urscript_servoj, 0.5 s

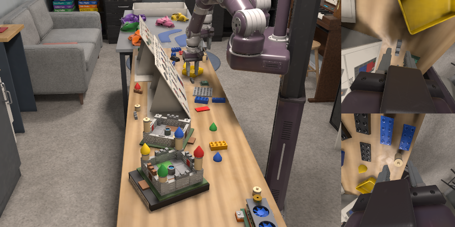R joints 45 46 29 80 0 25 -1, 359 -493 91, 0 0 -100, -70 -71 0, 48. L joints -50 58 26 65 0 31 -9, 358 -171 53, 0 0 -100, -86 -51 0, 34. Torso joints 805. Base. Camera -36 1538 770, 25 -84 -48, -96 -29 0
servoj([0.7930, 0.8070, 0.4993, 1.3963, -0.0028, 0.4332, -0.0099]) # right
rq_move(126) # right
servoj([-0.8780, 1.0174, 0.4586, 1.1267, 0.0002, 0.5397, -0.1626]) # left
rq_move(161) # left
set_torso([0.805])
set_base([0.000, 0.000, 0.0000])

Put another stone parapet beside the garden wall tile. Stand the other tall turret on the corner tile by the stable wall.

servoj([0.7917, 0.8040, 0.5001, 1.3992, -0.0024, 0.4328, -0.0088]) # right
servoj([-0.8739, 1.0105, 0.4661, 1.1352, 0.0025, 0.5275, -0.1687]) # left
set_base([0.000, 0.000, -0.0001])
